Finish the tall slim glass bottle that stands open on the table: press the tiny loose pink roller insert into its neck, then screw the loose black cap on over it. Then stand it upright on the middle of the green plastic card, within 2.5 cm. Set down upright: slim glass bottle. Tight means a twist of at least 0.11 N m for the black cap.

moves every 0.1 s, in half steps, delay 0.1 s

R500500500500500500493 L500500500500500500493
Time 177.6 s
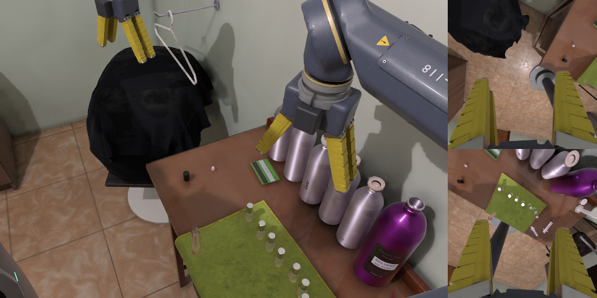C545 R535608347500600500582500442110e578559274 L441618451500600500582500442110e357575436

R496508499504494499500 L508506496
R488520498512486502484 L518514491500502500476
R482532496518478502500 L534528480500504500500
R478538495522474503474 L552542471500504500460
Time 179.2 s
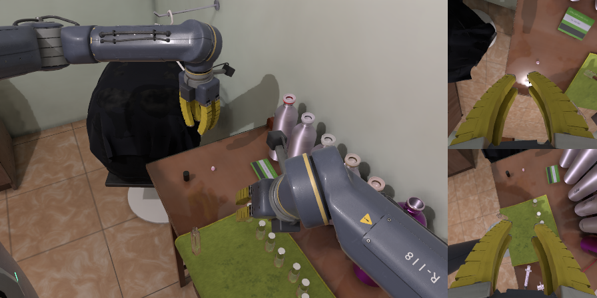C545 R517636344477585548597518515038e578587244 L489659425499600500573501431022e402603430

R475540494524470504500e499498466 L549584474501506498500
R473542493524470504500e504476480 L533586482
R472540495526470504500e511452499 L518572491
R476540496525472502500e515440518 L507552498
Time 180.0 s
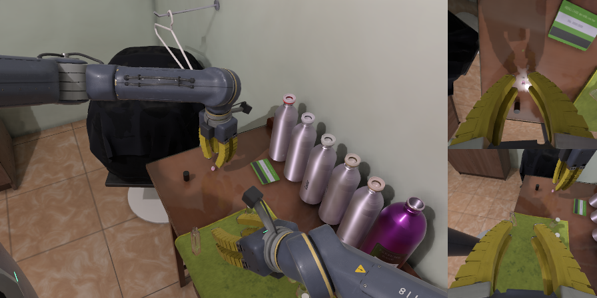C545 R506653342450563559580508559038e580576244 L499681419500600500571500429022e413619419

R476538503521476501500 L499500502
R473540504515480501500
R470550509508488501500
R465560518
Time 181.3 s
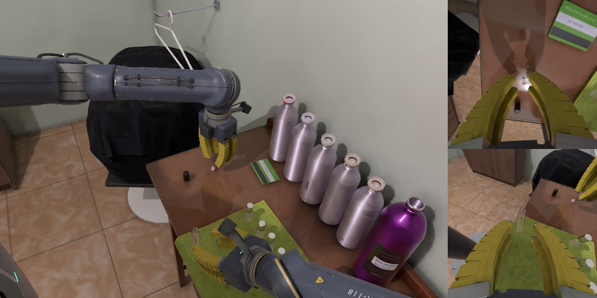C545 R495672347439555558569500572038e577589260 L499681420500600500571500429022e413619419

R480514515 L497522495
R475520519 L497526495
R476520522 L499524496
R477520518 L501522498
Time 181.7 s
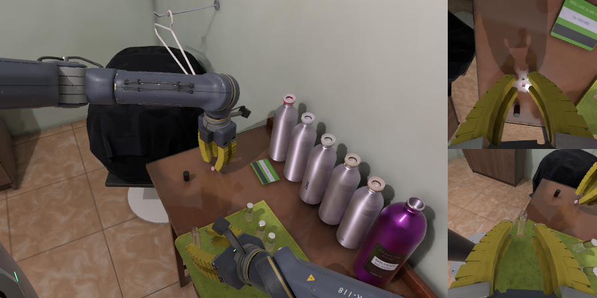C545 R491675349439555558569500572038e575594262 L499685419500600500571500429022e412621418

R482516517 L500522500
R491508510 L500514500
R497504503
L500502500500500500497
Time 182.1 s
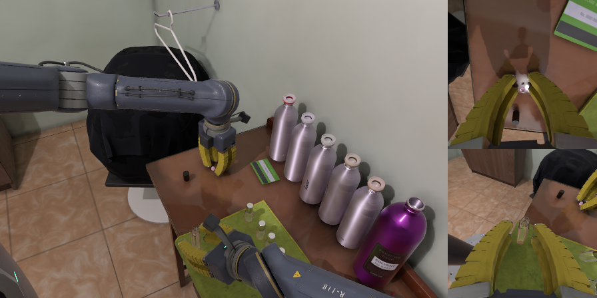C545 R488678353439555558569500572038e572600264 L499689419500600500571500429022e413622416

hold
hold
hold
hold
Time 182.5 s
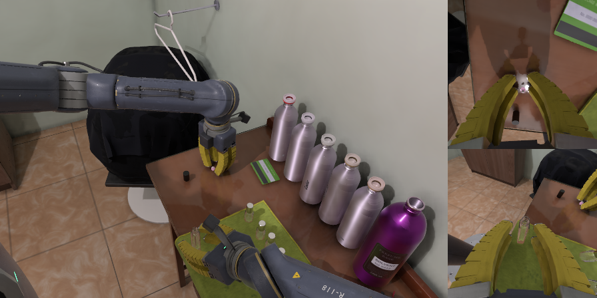C545 R488678353439555558569500572038e572600264 L499689419500600500571500429020e413622416

hold
R500500500500500500461 L500502500500500500490
L500502500500500500490
L500500500500500500494
hold
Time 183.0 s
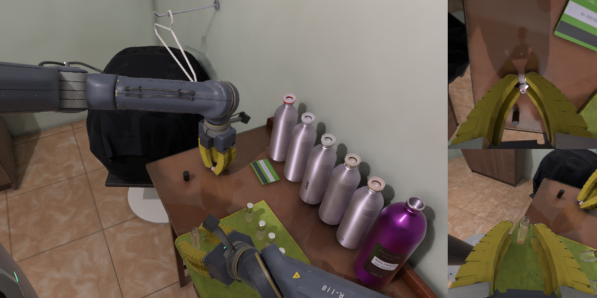C545 R488678353439555558569500572038e572600264 L499689419500600500571500429012e413622416

hold
hold
L500500500500500500497
hold
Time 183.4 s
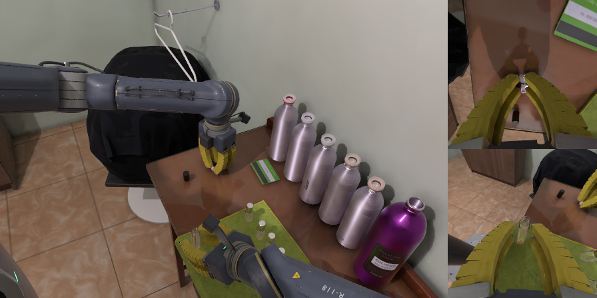C545 R488678353439555558569500572024e572600264 L499689419500600500571500429008e413622416

hold
L500500500
hold
L499490497
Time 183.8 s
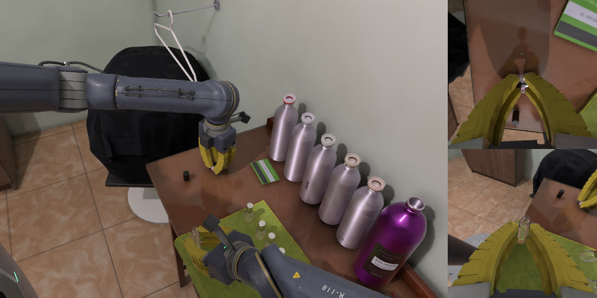C545 R488678353439555558569500572013e572600264 L499688419500600500571500429006e413622416

L500474494
L500448487
L497422478
L496408463
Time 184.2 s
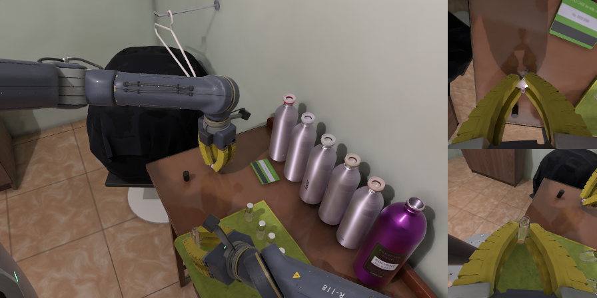C545 R488678353439555558569500572013e572600264 L498683417500600500571500429006e412620418

L494408443
L490422421
L487440405
L485462394e523482501
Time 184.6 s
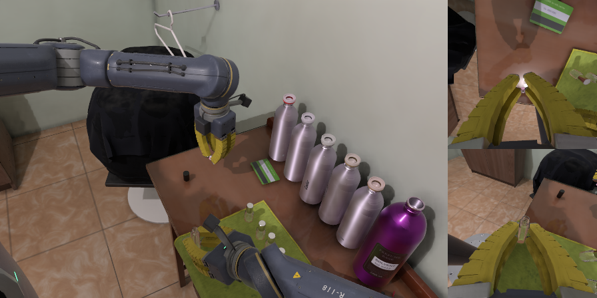C545 R488678353439555558569500572013e572600264 L497665406501600501571500429006e412611424

L485476387e530492493
L485486386e537496489
L486488384e545494485
L485488386e550494483
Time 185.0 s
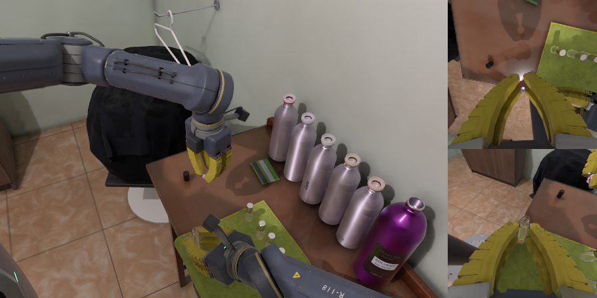C545 R488678353439555558569500572013e572600264 L494659384501600501571500429006e418608423

L487488388e556494478
L487496405e550498477
L490506427e537506478
L494518456e519516481
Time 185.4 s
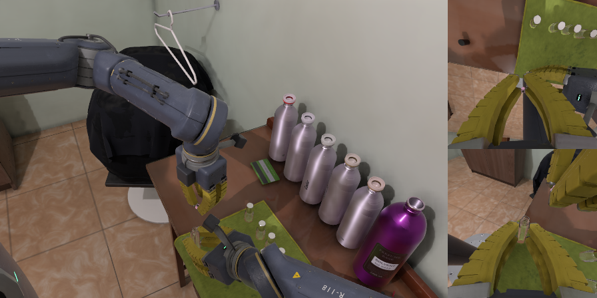C545 R488678353439555558569500572013e572600264 L492657361500600501571500429006e429607419

L497526476e505524485
L499522489
hold
hold
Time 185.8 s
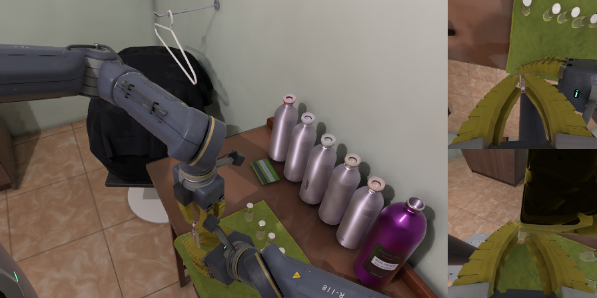C545 R488678353439555558569500572013e572600264 L491661355500600500571500429006e431611416

hold
L497506501
L497512503
L497514503
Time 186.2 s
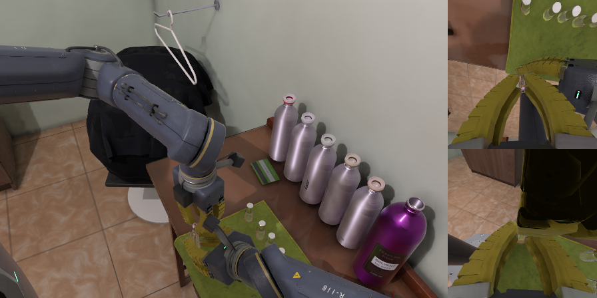C545 R488678353439555558569500572013e572600264 L490662355500600500571500429006e431611416

L499510502
L500508500
L500508500
hold
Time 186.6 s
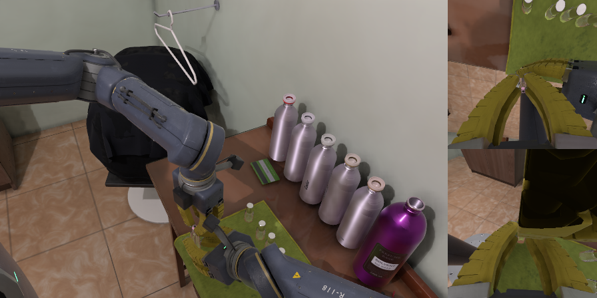C545 R488678353439555558569500572013e572600264 L490664355500600500571500429006e429613416

hold
hold
L500504500
L500508500
hold
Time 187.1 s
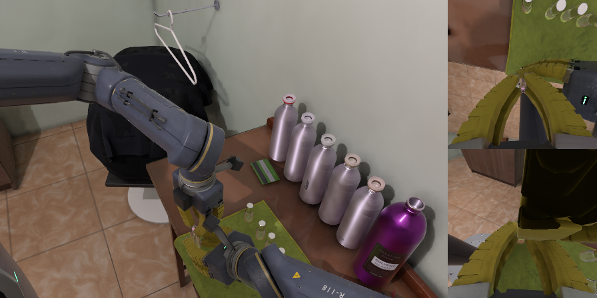C545 R488678353439555558569500572013e572600264 L490665355500600500571500429006e429614415

hold
hold
hold
L500504500500500500513
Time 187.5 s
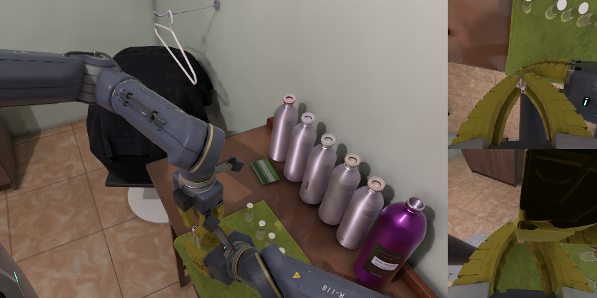C545 R488678353439555558569500572013e572600264 L490665355500600500571500429007e429614415

hold
hold
hold
hold
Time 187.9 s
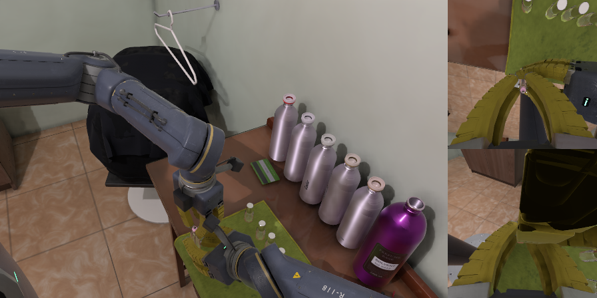C545 R488678353439555558569500572013e572600264 L490666355500600500571500429018e429614415

hold
hold
L500492500
L500476500
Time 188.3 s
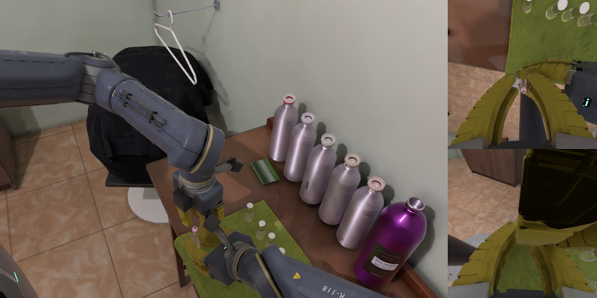C545 R488678352439554558569500572013e572600264 L490666355500600500571500429020e429614415

L499464516e501472515
L495460540500500500506e483468526
L489472572e457476534
L484492592500500500511e436490534
